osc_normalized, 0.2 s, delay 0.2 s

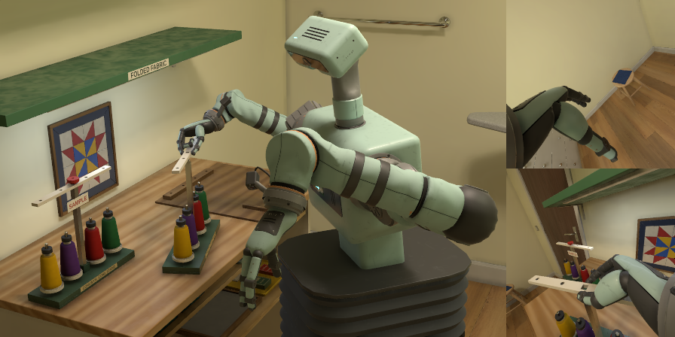R 311 -436 287, 35 75 -56, 90 -43 0, 8, tips 14 25 104, 13 54 105, 5 37 55. L 409 521 394, 0 0 -100, -71 -71 0, 81, tips 13 10 103, 18 -89 104, 3 -90 105. Base. Camera 705 1481 948, -27 -90 -34, -95 30 -3

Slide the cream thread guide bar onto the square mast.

[0.010, 0.000, -0.021, 0.000, 0.000, 0.000, 1.00, 0.000, 0.000, 0.000, 0.000, 0.000, 0.000, 0.000, 0.000, 0.000, 0.000, 0.000, 0.000, 0.000, 0.000, 0.000, -1.00, 0.000, 0.000, 0.000, 0.000, 0.000, 0.000, 0.000, 0.000, 0.000, 0.000, 0.000, 0.000]
